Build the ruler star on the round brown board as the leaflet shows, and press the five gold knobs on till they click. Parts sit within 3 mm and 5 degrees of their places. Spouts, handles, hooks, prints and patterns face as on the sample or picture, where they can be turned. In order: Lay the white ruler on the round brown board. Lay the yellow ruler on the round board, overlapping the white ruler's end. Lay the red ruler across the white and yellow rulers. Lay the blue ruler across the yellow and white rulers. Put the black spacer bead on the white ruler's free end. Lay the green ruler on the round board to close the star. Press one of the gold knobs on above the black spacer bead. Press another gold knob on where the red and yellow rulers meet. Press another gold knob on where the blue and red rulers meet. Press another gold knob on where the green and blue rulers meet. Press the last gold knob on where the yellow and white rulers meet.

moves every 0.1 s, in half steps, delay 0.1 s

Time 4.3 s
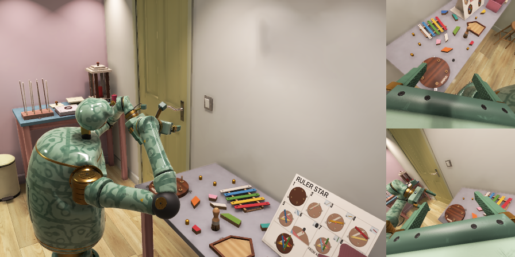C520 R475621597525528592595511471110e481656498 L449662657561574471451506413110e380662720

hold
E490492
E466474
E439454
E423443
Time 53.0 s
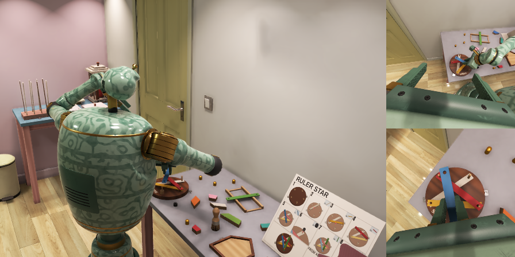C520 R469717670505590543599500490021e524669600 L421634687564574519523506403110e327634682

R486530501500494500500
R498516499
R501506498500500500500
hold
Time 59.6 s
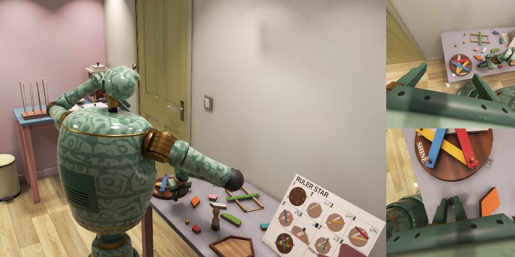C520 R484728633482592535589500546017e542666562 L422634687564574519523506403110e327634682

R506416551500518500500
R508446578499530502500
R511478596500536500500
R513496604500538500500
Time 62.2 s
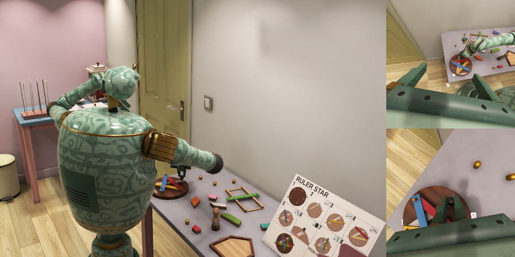C520 R490727683505592539599500487017e525667601 L422634687564574519523506403110e327634682

R498522499
R498516499
R499512497
hold
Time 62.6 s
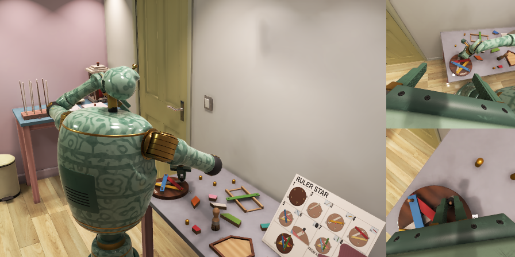C520 R490730683505592539599500487017e524669601 L421634687564574519522506403110e327634682

hold
R499506497
R499504497499500502511
R499502497
hold
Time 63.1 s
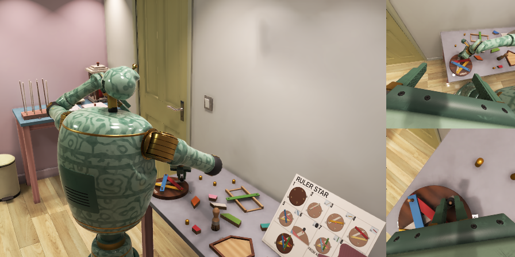C520 R490731683505592539599500487028e524669600 L421634687564574519523506403110e327634682

hold
R500496500
R500484500
R501466498
R514438492501506498500
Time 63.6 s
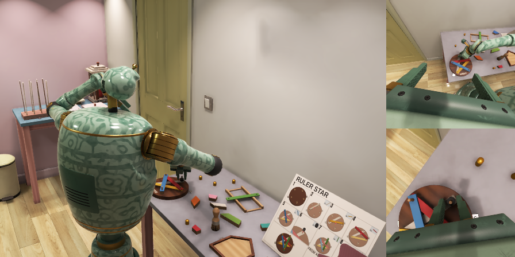C520 R490729683505592539599500487028e524669600 L421634687564574519523506403110e327634682

R530424486501514498516
R554438472500524500500e536476475
R575462462500532500500
R588482456500538500500
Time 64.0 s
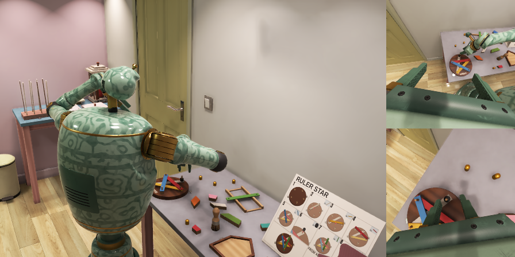C520 R496716680509592539598500478044e530663598 L421634687564574519522506403110e327634682

R591490455500540500500
R591498455500540500500
R588498456500540500500
R589498454498540499500
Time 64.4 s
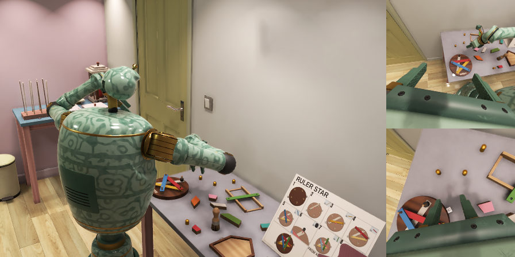C520 R515714671519591536588501452044e538661587 L421634687564574519522506403110e327634682

R589498454499540497500
R589498454501540498500
R587498455501540498500
R587498455500540500500
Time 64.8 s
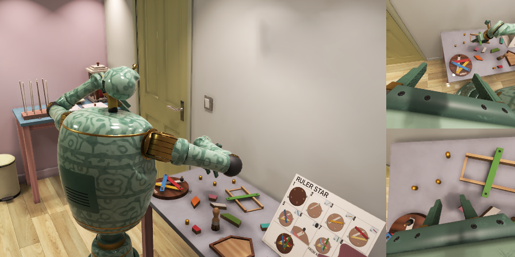C520 R534713661529591529570500429044e543658578 L421634687564574519522506403110e327634682

R588498456500538500500
R589498454499538497500
R585502454499538497500
R575514459501534498500
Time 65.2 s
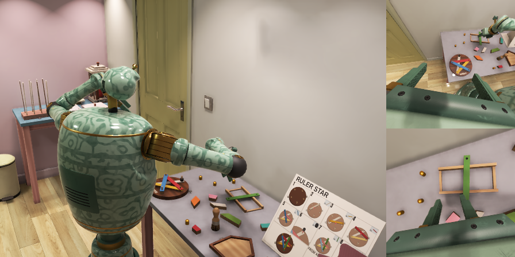C520 R552713652537591520547500412044e546655570 L422634687564574519522506403110e327634682

R559528468500528500500
R533532480500516500500
R511528493
R501516498
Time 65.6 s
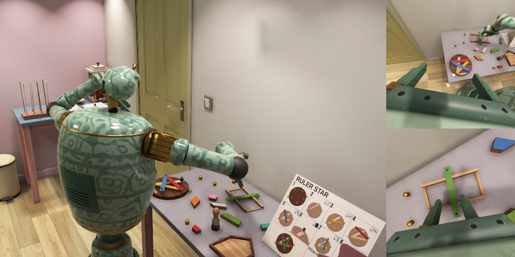C520 R565718645540591512529500404044e547656567 L422634687564574519523506403110e327634682

hold
hold
hold
hold
R508512502500500500491
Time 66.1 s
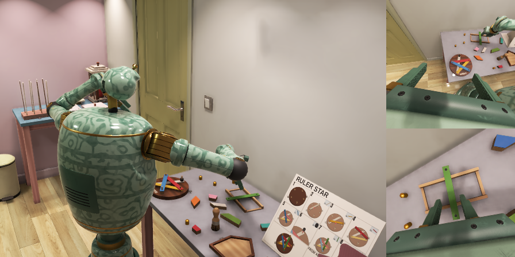C520 R565720645540591512529500404044e546657567 L422634687564574519523506403110e327634682

R517526506
R525542508498500499500
R530550512
R527552510
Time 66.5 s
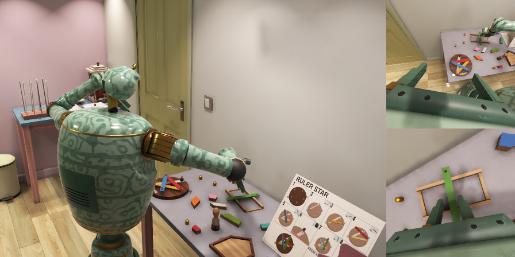C520 R569727646541591512529499404035e545659569 L422634687564574519523506403110e327634682

R520546505
R511534502
R502520501
R500510500
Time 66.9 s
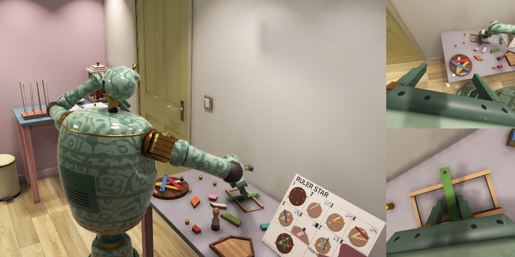C520 R573735647541591511529499404035e543663573 L422634687564574519523506403110e327634682

hold
hold
R498498499500500500465
hold
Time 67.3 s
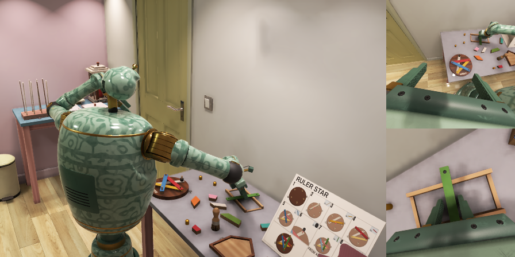C520 R573736647541591512529499404035e542663573 L422634687564574519523506403110e327634682

hold
hold
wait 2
R500484500
R500466500
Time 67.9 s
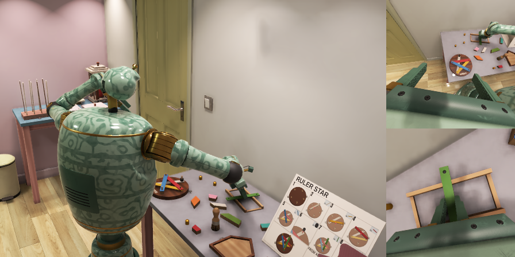C520 R572736647541591512529499404021e542663573 L422634687564574519523506403110e327634682

R496440500
R488418500500498500500
R464414506500494500500
R436426512500488500500
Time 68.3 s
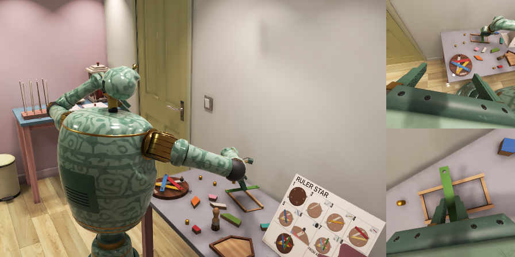C520 R571723648541590513530500405021e545659570 L422634687564574519522506403110e327634682

R412454517500484500500
R399478520500482500500
R389496521499480502500
R389500521499480502500e489508533
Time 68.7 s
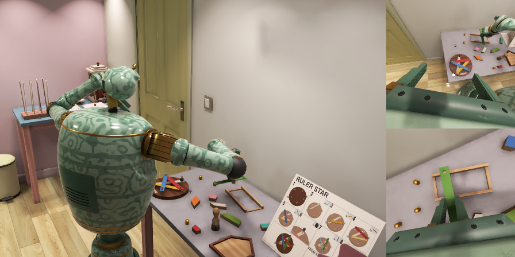C520 R552714651539590518541500409021e546657571 L422634687564574519523506403110e327634682

R389500521500482500500
R390498519500482500500
R391498520499480502500
R390498522499480502500
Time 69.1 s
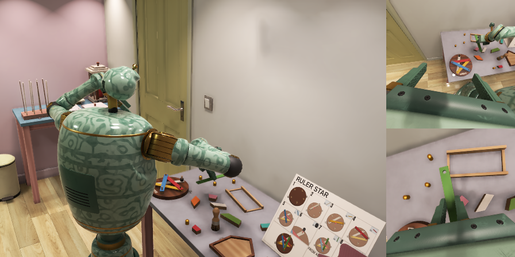C520 R529714656537590522553500415021e543659578 L421634687564574519523506403110e327634682

R389500521500480500500
R390500519502480501500
R391500520502480501500
R391500520499480502500
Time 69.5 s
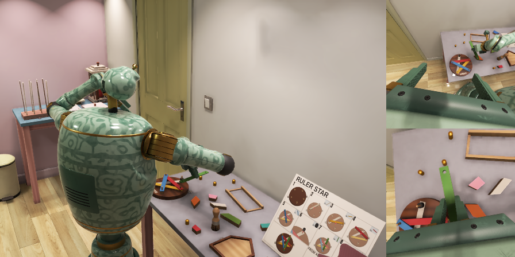C520 R506714661532590528565500424021e536663589 L421634687564574519523506403110e327634682

R391502520499480502500
R394506520500482500500
R411518516500484500500
R433530510502488501500
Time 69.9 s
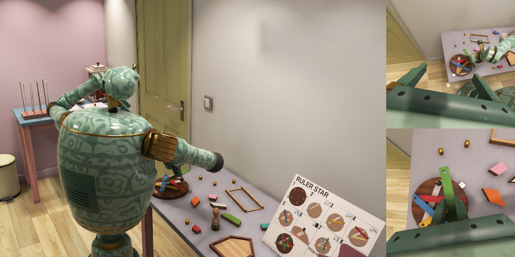C520 R483716665529590531575499433021e526666602 L421634687564574519523506403110e327634682

R464534506
R487528502
R498516499
R501504498
